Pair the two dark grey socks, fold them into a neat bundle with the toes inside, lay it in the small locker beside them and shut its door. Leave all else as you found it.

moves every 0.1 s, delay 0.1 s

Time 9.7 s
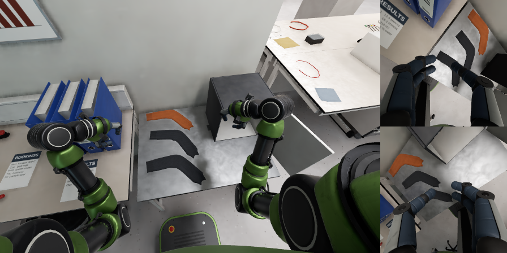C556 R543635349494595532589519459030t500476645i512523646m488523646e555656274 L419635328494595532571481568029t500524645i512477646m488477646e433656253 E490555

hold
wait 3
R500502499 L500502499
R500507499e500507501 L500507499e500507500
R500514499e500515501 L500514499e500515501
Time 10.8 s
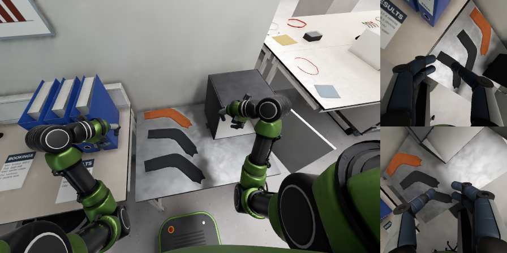C556 R542636349494595532589519459030t500476645i512523646m488523646e555656274 L419636328494595532570481569029t500524645i512477646m488477646e433656252 E490555

R500530498e500529498 L501531498e501529498
R501529498e500529500 L501529498e500529500
R501529499e500529501 L501529499e500529501
R501529499e500529501 L500529499e500529501
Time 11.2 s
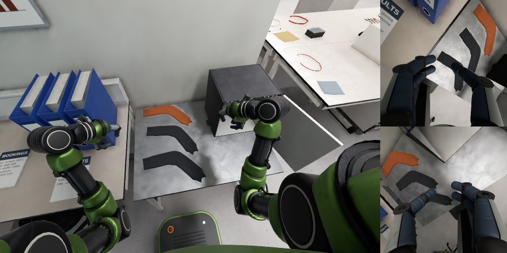C556 R542637349494595532589519459030t500476645i512523646m488523646e555656273 L419637328494595532570481569029t500524645i512477646m488477646e434656251 E490555

R500529499e500529501 L500529499e500529501
R500528499e500529501 L500528499e499529501
R500528499e500529501 L500527499e499529502
R500528499e500529501 L500528499e499529501
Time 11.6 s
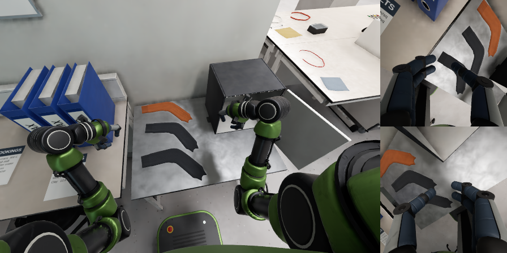C556 R542637349494595532589519459030t500476645i512523646m488523646e555656273 L419637328494595532570481569029t500524645i512477646m488477646e433656251 E490555

R500527499e500529501 L500528499e499529501
R500527499e500529501 L500528499e500529501
R500527499e500528501 L500527499e500528501
R500525499e500527503 L500525499e499527503
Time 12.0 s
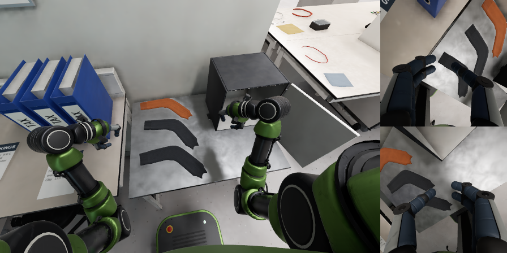C556 R542636349494595532589519459030t500476645i512523646m488523646e555656273 L419637328494595532570481569029t500524645i512477646m488477646e433656252 E490555

R500520499e501525507 L500520499e497525507
R500513499e501518507 Le497518506
L500506499
hold
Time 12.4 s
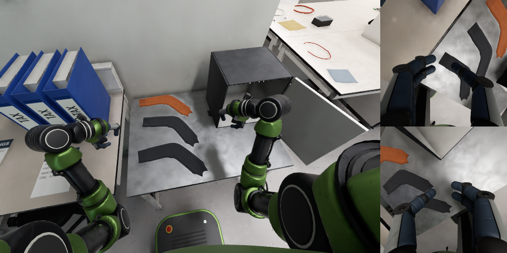C556 R542635349494595532589519459030t500476645i512523646m488523646e555655275 L419635328494595532570481569029t500524645i512477646m488477646e433655253 E490555

hold
R501500498
hold
hold
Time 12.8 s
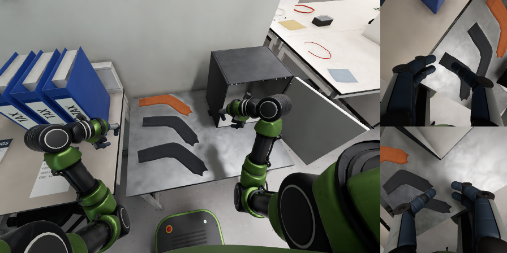C556 R542635349494595532589519459030t500476645i512523646m488523646e555656275 L419635328494595532570481569029t500524645i512477646m488477646e433656253 E490555

R481513500497504500500 L509513515497506501500
R463526501494507500500 L518525531495512501500
R448537502492510500500 L524536545492517501500
R443541503492511500500 L526540551491519501500
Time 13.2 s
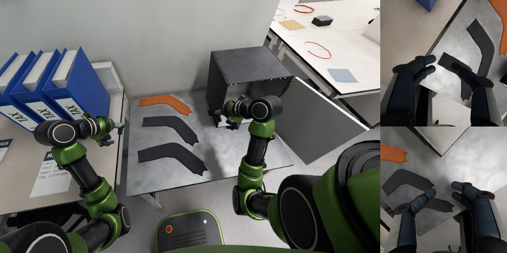C556 R534641350496596527587517453030t500476645i512523646m488523646e552656272 L422641335496596528577485562029t500524645i512477646m488477646e433655256 E490555

R445542504492512501500 L524541554491520502500
R450542505492512501500 L522541555492520502500
R457541507492512501500 L518540556492520502500
R462540509492511501500 L514540558492519501500
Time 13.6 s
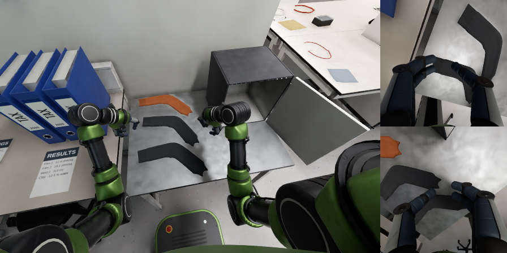C556 R518654351499598518580512441030t500476645i512523646m488523646e548657267 L429654352499598518588492546029t500524645i512477646m488477646e434651267 E490555

R468540511492511501500 L509539561492519501500
R474539513492511500500 L505539562492519501500
R478539514492511500500 L502538564493519501500
R481538514492511500500 L500537563493518501500
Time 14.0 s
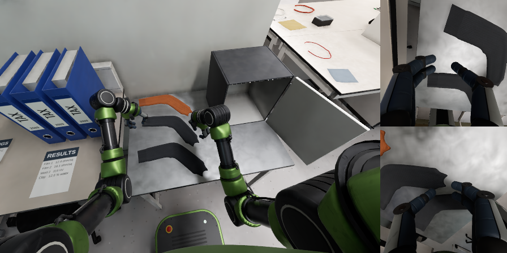C556 R509666355500600509572506431030t500476645i512523646m488523646e546657268 L432667371501600509596497528029t500524645i512477646m488477646e432643283 E490555

R484535513493510501500 L499534559494517501500
R486532512494509501500 L499531553494515501500
R488527510495507501500 L498525544495513501500
R492517506 L499516528
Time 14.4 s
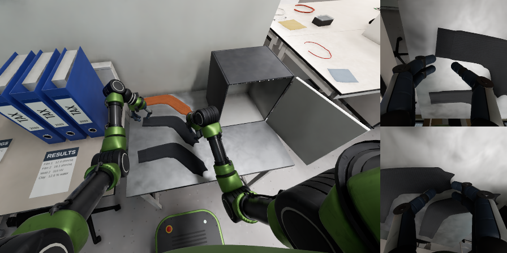C556 R504677359500600501565501424030t500476645i512523646m488523646e544656271 L431677388501600501599499511029t500524645i512477646m488477646e430627301 E490555

R496509503498503500500 L499507514499505501500
hold
hold
hold
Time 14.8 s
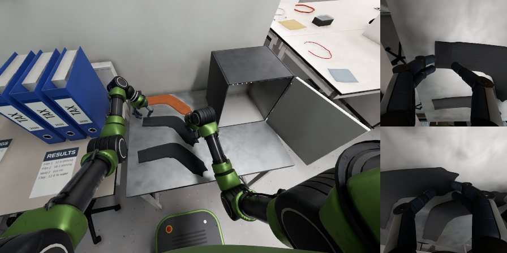C556 R503679360500600500563499422030t500476645i512523646m488523646e544656272 L431679392500600500600500507029t500524645i512477646m488477646e429621306 E490555

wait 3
R500499500 L501499499
L501499499
R500500500
hold
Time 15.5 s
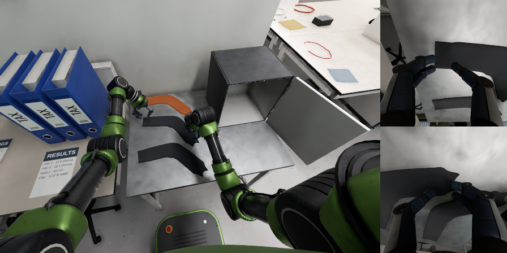C556 R503680360500600500563499422030t500476645i512523646m488523646e544656272 L431679392500600500600500507029t500524645i512477646m488477646e430621306 E490555

hold
hold
R501509499 L501509499
R502519499 L502519499
R502526499 L503526499
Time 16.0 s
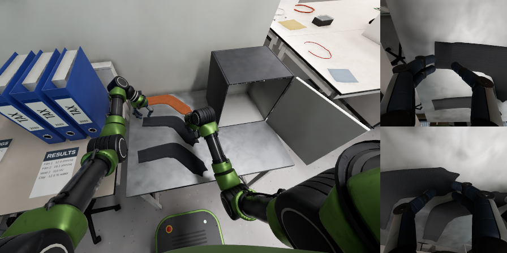C556 R503681360500600500563499422030t500476645i512523646m488523646e544656271 L431681393500600500600500507029t500524645i512477646m488477646e430620306 E490555

R502526499 L503526499
R502523499 L502522499
R502519499 L501518498
R501512499 L501511498
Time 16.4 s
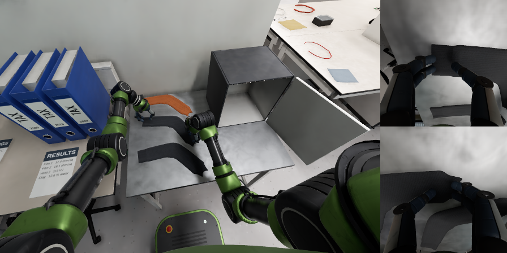C556 R503689360500600499563499422030t500476645i512523646m488523646e545656269 L432689393500600500600500507029t500524645i512477646m488477646e430619307 E490555

hold
L500502498
Lt500501500
Rt500499501
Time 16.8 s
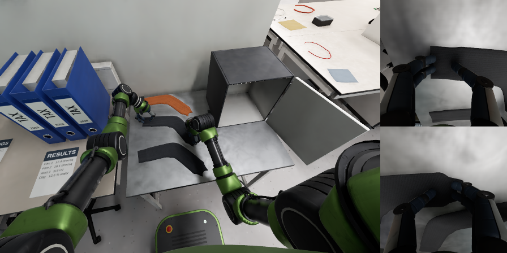C556 R503691361500600500563500422029t500476645i512522646m488523646e545657269 L432690393500600500600500507029t500524645i512477646m488477646e430619308 E490555

hold
Rt500503500i500497500m500497500 L501502498t500497500i500503500m500503500
R500503500t500505500i500496500m500496500 L502502498t500496500i500504500m500504500
R499504501t500505500m500496500 L503503498t500496500i500504500
R498504501t500505500i500496500m500496500 L504503498t500496500i500504500m500504500
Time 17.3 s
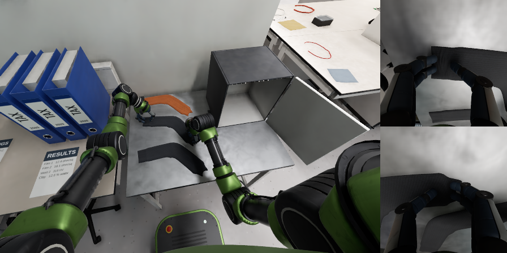C556 R503691361500600500563500422022t500480645i512519646m488519646e545656270 L432691393500600500600500507023t500521645i512481646m488481646e430618308 E490555

R498504502t500505500m500496500 L505503498t500496501i500504501m500504501
R498504502t500504500i500497501 L505502498t500496501
R498504502t500504500i500497501m500497501 L504503498t500496500i500504500m500504500
R498504502t500504501i500497501m500497501 L504503498t500495500i500505500m500505500
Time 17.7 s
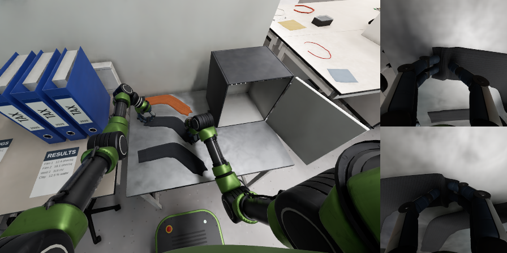C556 R502691362500600500563500422012t500486645i512515646m488515646e544656271 L433690394500600500600500507014t500516646i512485646m488485646e430619309 E490555

R498504502t500504501i500497501m500497501 L504503498t500495500i500505500
R498504502t500504501i500497501m500496501 L504503498t500495500i500504500m500504500
R498504502t500505500i500496500m500496500 L504503499t500495500i500504500m500504500
R498504502t500505500i500496500m500495500 L504503499t500495500i500504500m500504500
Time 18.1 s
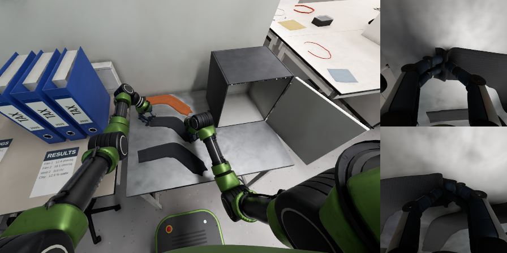C556 R501691363500600500563500422003t500491646i512511646m488510646e544656272 L434691394500600500600500507003t500510645i512490646m488490646e431619309 E490555

R498504502t500505500i500496500m500495500 L504503498t500495500i500504500m500504500
Rt500505500i500496500 L504503498t500495500i500504500m500504500
Rt500503500i500496500m500498500 Lt500495500i500505500m500504500
Rt500500499i500495500m500500499 Lt500500499m500505500
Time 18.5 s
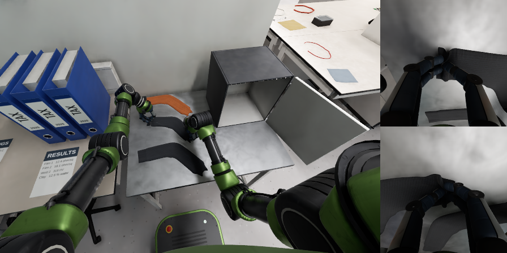C556 R501690364500600500563500422000t500494646i512509647m488509647e544656273 L435690394500600500600500507000t500507646i512492647m488491647e431619309 E490555

Ri500495500 Lt500501499i500506499m500501499
Rt500508497i500495498m500494498 Lt500491496i500506497m500506497
Rt500521489i500487493m500484493 Lt500478489i500514493m500515493
Rt500531480i500479488m500476488 Lt500468480i500523487m500524487
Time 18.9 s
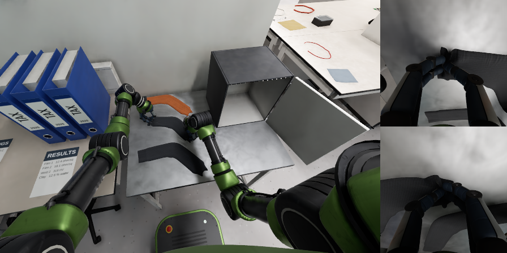C556 R501691364500600500563500422000t500495645i512507646m488508646e544656273 L436690394500600500600500507000t500506645i512494647m488493646e431619309 E490555

Rt500532477i500475486m500474486 L500503498t500467477i500526485m500526485
hold
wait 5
R500501499 L500501498
R500492498 L500491497
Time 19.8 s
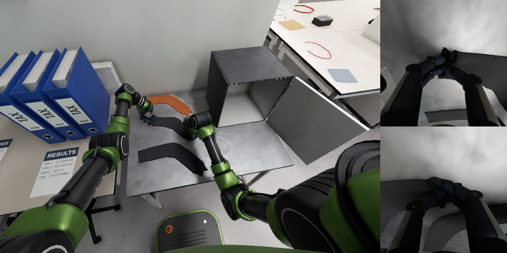C556 R501691364500600500563500422000t500496644i512506646m488506646e544656272 L436690394500600500600500507000t500505645i512495646m488493646e431619308 E490555

R501480497 L501480495
R502468493500499500500 L501468489500499500500t500469478
R503461487500498500500 L502461482500498500500
R506460479500496500500 L503461470500496500500
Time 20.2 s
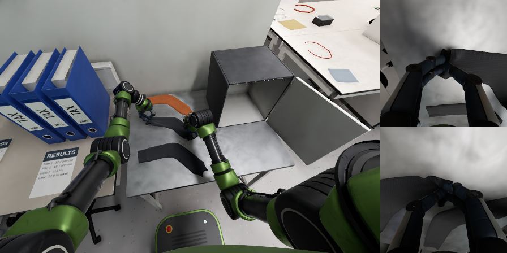C556 R501683361500600500563500423000t500496644i512506646m488506646e544656272 L436683391500600500600500507000t500505645i512495646m488493646e432624303 E490555

R508464472500495500500 L504464460500495500500
R510472465500494500500 L505472451500494500500
R511480461500494500500 L506480445500494500500
R512488457500493500500 L507488440499493500500
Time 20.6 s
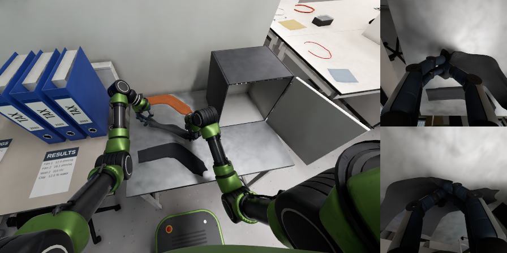C556 R504674352500600500568500426000t500496644i512506646m488506646e545657268 L437673378500600501599500513000t500505644i512495646m488493646e434636292 E490555

R513494456500493500500 L507494437499493500500
R513498455499493500500 L507498436499492500500
R513502455499493500500 L507502436499492500500
R513506455499493500500 L507506437499492500500
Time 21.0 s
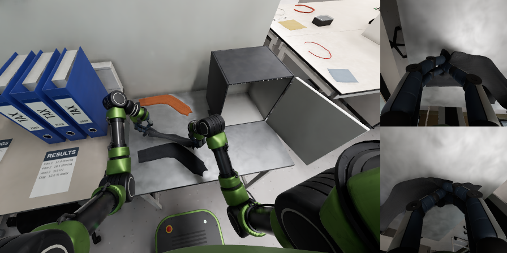C556 R508672339500600500573500432000t500496644i512506646m488506646e550658257 L439672359500600501598500521000t500504644i512495646m488493646e436648276 E490555

R513510457500493500500 L507509440499493500500
R509508468500495500500 L505508456
L503505474500497500500
hold
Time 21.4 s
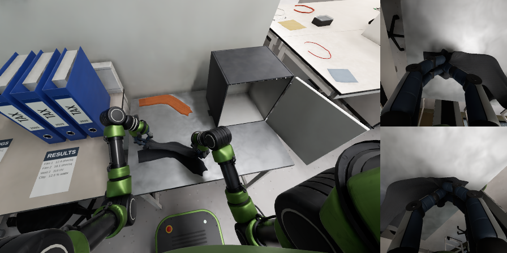C556 R511675329500600500577500436000t500496644i512506646m488506646e554658247 L441675345500600500596500527000t500504644i512495646m488493646e438654262 E490555

hold
hold
hold
L501499499
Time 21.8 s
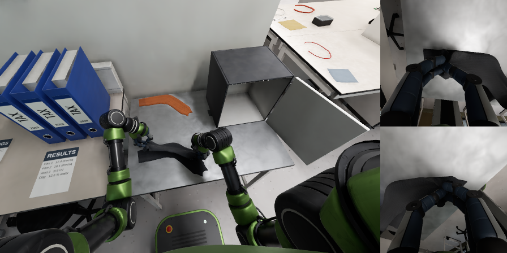C556 R511675328500600500577500436000t500496644i512506646m488506646e555658246 L441675343500600500596500528000t500504644i512495646m488493646e438654260 E490555

hold
hold
hold
hold
R499508494 L499508494
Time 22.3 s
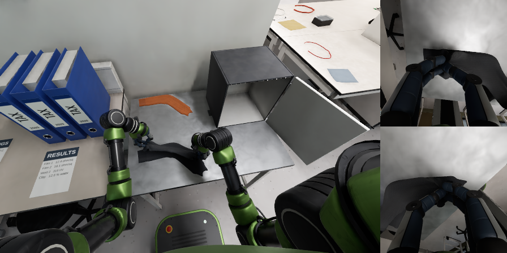C556 R511675328500600500577500436000t500496644i512506646m488506646e555658246 L441675344500600500596500528000t500504644i512495646m488493646e438654261 E490555

R498516489 L498516489
R498523485 L497522485
R498524484 L497523484
R497523485 L497522486
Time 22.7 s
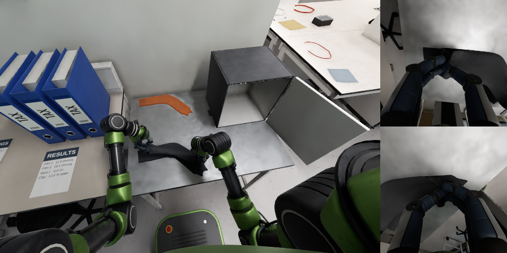C556 R510681325500600500577500436000t500496644i512506646m488506646e557658241 L440681340500600500596500528000t500504644i512495646m488493646e439655256 E490555

R497522487 L497522487
R498520489 L498520489
R498518490 L498518490
R499512493 L499512492
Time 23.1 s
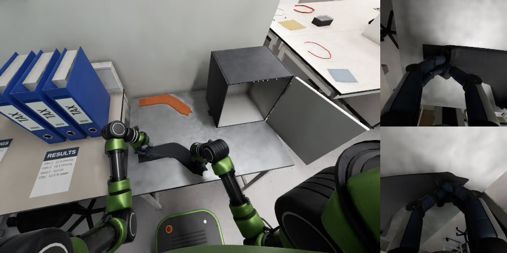C556 R509687321500600500577500436000t500496644i512506646m488506646e560657236 L440687337500600500596500528000t500504644i512495646m488493646e439657251 E490555

R500507495 L499507495
hold
hold
hold
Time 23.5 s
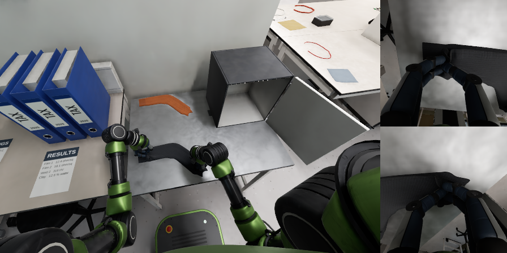C556 R509689320500600500577500436000t500496644i512506646m488506646e561656235 L439689336500600500596500528000t500504644i512495646m488493646e440657250 E490555

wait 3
R501500498t500526482i500480489m500480489 L499500499t500473482i500521488m500522488
R502500498t500508493i500496496m500495496 L498500499t500491493i500506495m500507495
R503500497t500485500i500514500m500514500 L497501498t500513500i500487500m500489500
R504500497t500476501i500521501m500520501 L496500498t500521502i500481501m500483501
R504500496t500474503i500522502m500522502 L496500498t500524502i500479501m500481501
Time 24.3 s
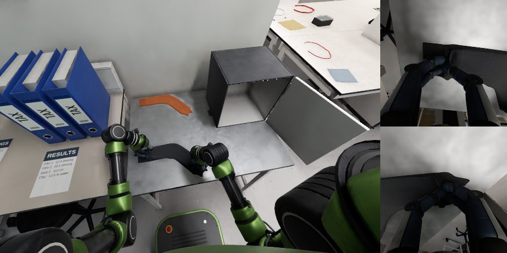C556 R510689320500600500577500436003t500491643i512511645m488511645e561656234 L439689336500600500596500528002t500509643i512490645m488489645e440657249 E490555

R504500496t500485501i500512501m500512501 L496499498t500514502i500488501m500489501
R503500496t500496501i500504501 L496499498t500504500i500496500m500496500
R503500496m500500501 L496499498
R503499496t500503500i500498500m500498500 L496500498
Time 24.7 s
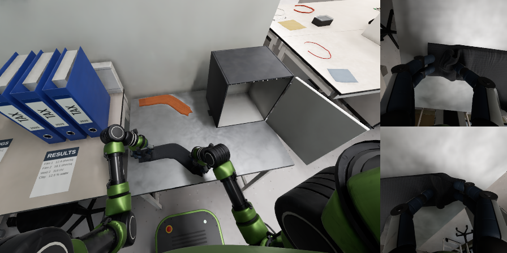C556 R511690319500600500577500436039t500472645i512527647m488527646e561656233 L437689335500600500596500528035t500527646i512475647m488475647e439657249 E490555

R504499496t500507498i500494499m500494499 L496500498
Rt500508497i500493498m500493498 L496500498
R504500497t500505499i500495499m500495499 L496499498
R503500497i500498500m500498500
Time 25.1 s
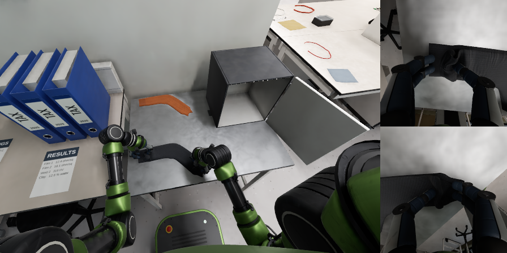C556 R512689318500600500577500436026t500478644i512522646m488522645e562656232 L436689335500600500596500528034t500526645i512475647m488475647e439657249 E490555

R503500497t500493502i500505501m500505501 L499500499
R502503497m500506501 L500503499
R501507498 L500507499
hold
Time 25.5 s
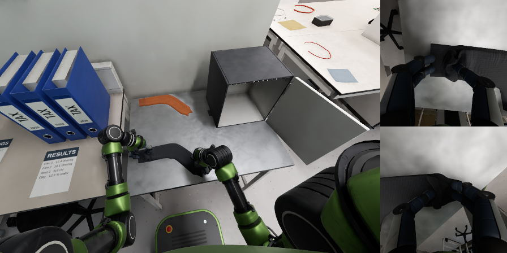C556 R513690318500600500577500436034t500474645i512525646m488525646e562655231 L436690335500600500596500528034t500526645i512475647m488475647e439657249 E490555

hold
R501504499
hold
Rt500497501
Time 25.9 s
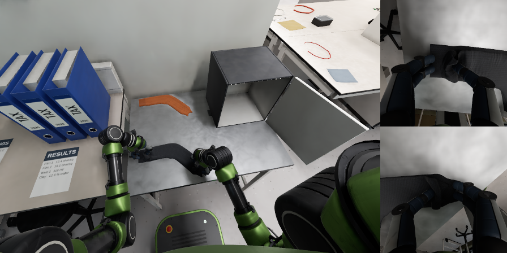C556 R513691318499600501577501436035t500474645i512526646m488526646e562655231 L435690335500600501596500528033t500526645i512475646m488476646e439657250 E490555

hold
Ri500501500
Rt500502501i500497500m500496500 Lt500497500i500504500m500504500
R499504500t500503501i500496500 L501503499t500496500i500505500
R498504501t500504500i500496500m500496500 L502503500m500504500
R498504501t500504500i500496500m500496500 L504503500t500496500i500504500m500504500
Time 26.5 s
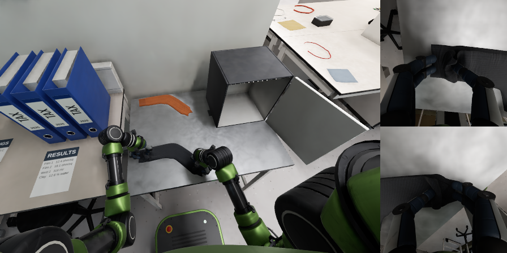C556 R512690318499600501577501436030t500476645i512523646m488523646e562655231 L436690335500600501596500528027t500523645i512479646m488479646e439657250 E490555

R498504501t500504500i500496500m500496500 L504503500i500504500m500504500
R498504501i500496500m500496500 L505503500t500497501i500504501
R498504501t500503501i500496500m500496500 L504503500t500497501i500504501m500504501
R498504502t500503501i500496500m500496500 L505503500t500497501i500504501
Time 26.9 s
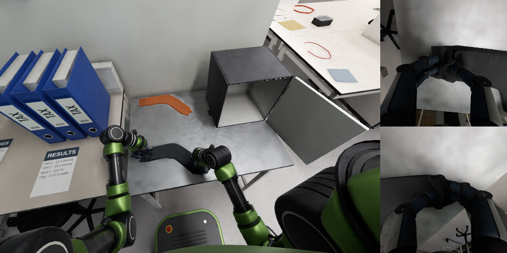C556 R511690319499600501577501436021t500480645i512518646m488519646e562656232 L437690336500600501596500527018t500518645i512484647m488483646e439657250 E490555

R497504502t500503501i500496500m500496500 L505503501t500496501i500505500m500504501
R497504502t500503501i500496500m500496500 L505503501t500496500i500505500m500505500
Rt500503501i500496500m500496500 L505503501t500496500i500506500m500505500
R498504501t500503501i500496500m500495500 L504503500t500496500i500505500m500505500
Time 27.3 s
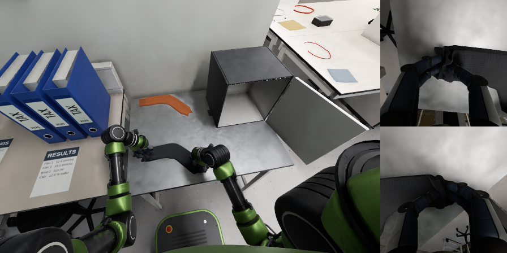C556 R510690320499600501577501436012t500485645i512514646m488514646e561656234 L438690336500600501596500528008t500513645i512489647m488488647e439657250 E490555

R498504501t500503501i500496500m500495500 L504503500t500496501i500506500m500505500
R497504502t500503501i500495500m500495500 Lt500496501i500506500m500505500
Rt500503501i500495500m500495500 Lt500495500i500507499m500506499
R498504501t500503501i500495500m500494500 Lt500500499i500502499m500507499
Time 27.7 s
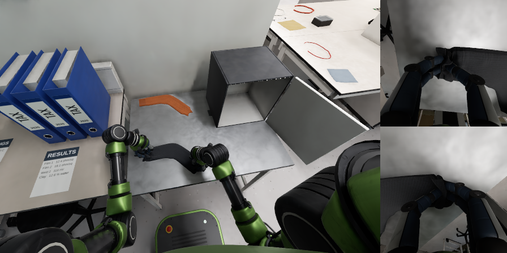C556 R509690321499600501577501436003t500490645i512510647m488510647e561656235 L439690336500600501596500528002t500510646i512492648m488491647e440657250 E490555

Rt500504501i500495500m500494500 Lt500500499m500507499
Rt500499500i500494499m500493499 Lt500492497i500508497m500507497
Rt500498500i500493499m500491498 L501504499t500479490i500518492m500515492
R501505499i500492499m500496498 Lt500468481i500526486m500523486
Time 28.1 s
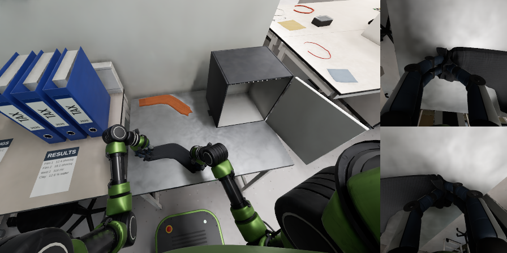C556 R509690321500600500577501436000t500490645i512507648m488507648e561656235 L439690336500600501596500528000t500510645i512493647m488493647e440657250 E490555

Ri500493499 Lt500467478i500528483m500526484
Rt500512495i500490495m500488494 Li500527484m500526485
Rt500524487i500481489m500478489 Lt500469480
Rt500532479i500474483m500471483
